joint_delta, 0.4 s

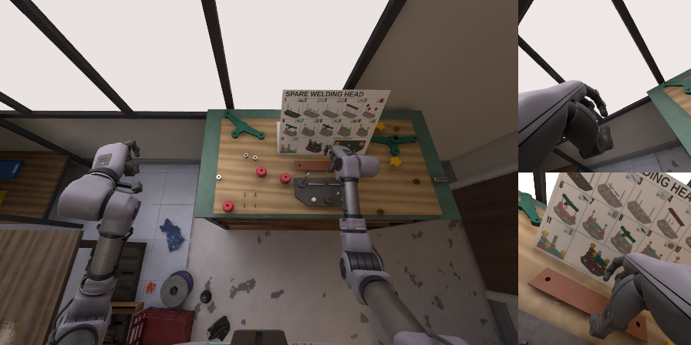R joints 16 9 80 19 -59 2, 574 -304 72, 0 19 -98, 100 -3 -1, 39, tips 15 8 120, 24 81 114, 5 43 75, -11 40 66, -27 38 59. L joints -7 33 134 6 -72 34, 470 380 311, 33 7 -94, -92 -19 -34, 4, tips 15 -32 108, 22 -60 109, 5 -44 74, -11 -40 66, -27 -38 59. Torso joints 606. Base. Head 0 69. Camera 216 0 853, 36 0 -93, 0 -100 0

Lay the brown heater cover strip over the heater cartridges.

R505494446506553485493t500504495i500498498m500500499r500500500l500500499 L500500500500500500499t500500500i500500500m500500500r500500500l500500500 B500500500
